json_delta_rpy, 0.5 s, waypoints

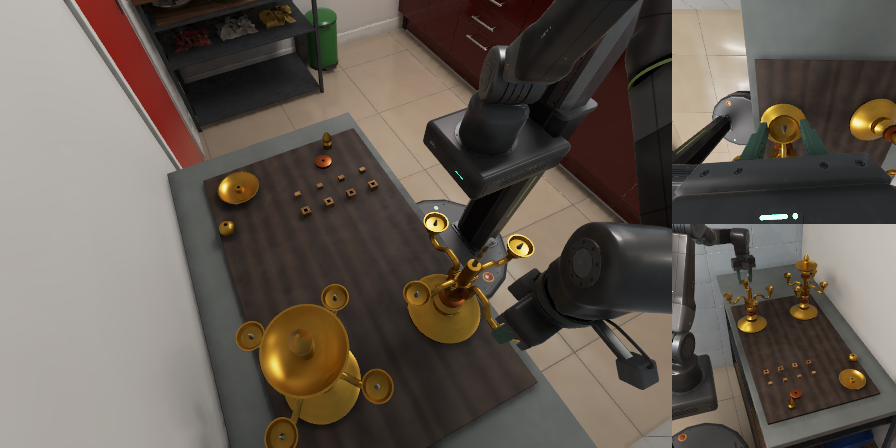R 408 451 1077, 0 -4 -100, 99 12 -1, 45. Base. Camera 686 476 1581, -18 -51 -84, -92 40 -4

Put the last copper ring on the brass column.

{"arm": {"position": {"x": 3.1, "y": -1.6, "z": 15.7}, "rotation": {"roll": 0.3, "pitch": 0.4, "yaw": 0.0}, "grip": 0.53}, "base": {"forward": 0.1, "left": -0.1, "turn_left": 0.0}}
